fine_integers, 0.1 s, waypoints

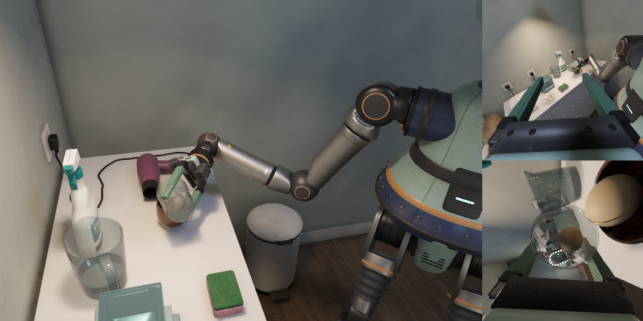R 398 -586 121, 95 21 -23, -29 32 -90, 75. L 326 69 426, 15 -98 -14, -98 -12 -16, 80. Camera 963 -95 729, -74 -41 -54, -50 86 3
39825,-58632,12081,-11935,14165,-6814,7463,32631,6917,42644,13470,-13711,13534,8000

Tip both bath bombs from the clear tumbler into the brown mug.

39569,-58968,12738,-11152,13846,-6544,6400,32613,6945,42649,13467,-13710,13537,8000
